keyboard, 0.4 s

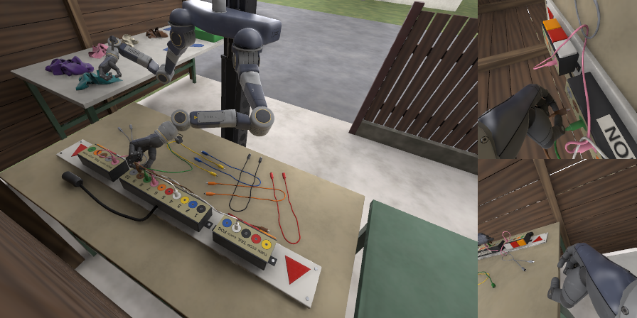R -640 561 1151, 57 57 -59, -71 0 -70, 11, tips 18 28 107, 18 66 108, 6 44 74, -9 40 66, -21 39 59. L -325 589 529, -14 46 -88, 99 0 -15, 1, tips 18 -35 106, 18 -58 108, 7 -45 63, -10 -43 56, -22 -42 51. Base. Camera 1482, 4 70 72, 100 -6 0

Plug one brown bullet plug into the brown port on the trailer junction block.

L> a1 f3 s1 k3 j2 x1
